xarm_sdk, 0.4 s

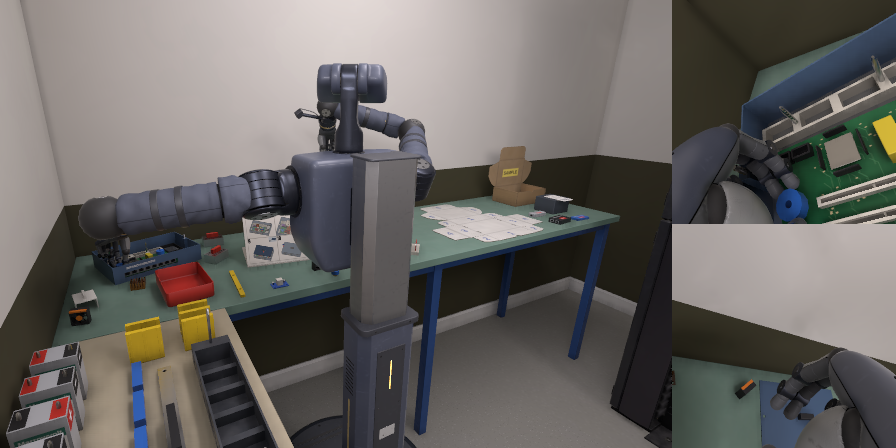R 561 -180 328, 0 1 -100, 88 -47 0, 29, tips 15 25 124, 24 69 125, 7 69 125, -10 40 66, -21 39 60. L 533 557 42, 0 0 -100, -84 -54 0, 23, tips 15 -27 124, 24 -65 125, 6 -66 125, -10 -41 66, -21 -39 59. Base. Camera -792 479 547, 84 -44 -31, -46 -89 1
right.set_servo_cartesian([560.7, -179.9, 328.2, -179.8, -0.3, 61.8])
right.set_gripper_position(260)
right.move_thumb(15.4, 24.9, 124.1)
right.move_index(23.5, 69.4, 125.5)
right.move_middle(6.6, 69.1, 125.2)
right.move_ring(-9.9, 40.5, 66.4)
right.move_little(-21.2, 38.9, 59.7)
left.set_servo_cartesian([533.1, 556.5, 41.8, -180.0, 0.1, -57.2])
left.set_gripper_position(208)
left.move_thumb(15.2, -27.1, 124.1)
left.move_index(24.1, -65.2, 124.8)
left.move_middle(5.8, -66.0, 124.9)
left.move_ring(-9.5, -40.6, 66.0)
left.move_little(-20.9, -39.5, 59.4)
base.move(0.0, 0.0, 0.0)

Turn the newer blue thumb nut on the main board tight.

right.set_servo_cartesian([560.5, -179.8, 328.4, -179.8, -0.3, 61.8])
right.move_thumb(15.6, 25.4, 124.1)
right.move_index(24.0, 69.0, 124.9)
right.move_little(-21.0, 38.9, 59.8)
left.set_servo_cartesian([532.2, 556.1, 41.7, -180.2, -0.1, -77.3])
left.set_gripper_position(148)
left.move_thumb(15.9, -34.9, 122.8)
left.move_index(23.2, -60.4, 124.5)
left.move_middle(6.3, -62.1, 124.9)
left.move_ring(-9.5, -40.6, 65.1)
left.move_little(-21.4, -39.4, 58.8)
